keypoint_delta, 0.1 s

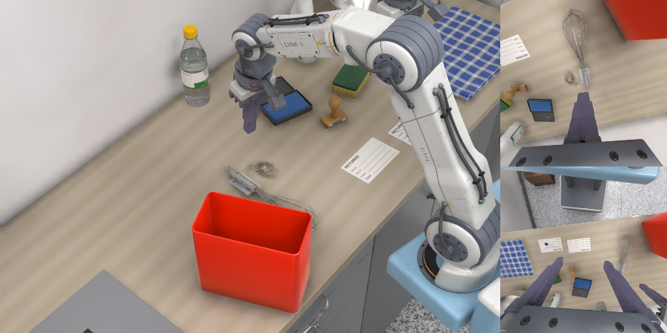R 243 892 1109, 0 100 0, -80 0 -61, 80. L -32 1017 1068, -7 99 13, -79 2 -61, 0. Camera 1215, -2 73 69, 100 3 0

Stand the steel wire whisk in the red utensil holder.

R500500500 L498502502501500499501500499
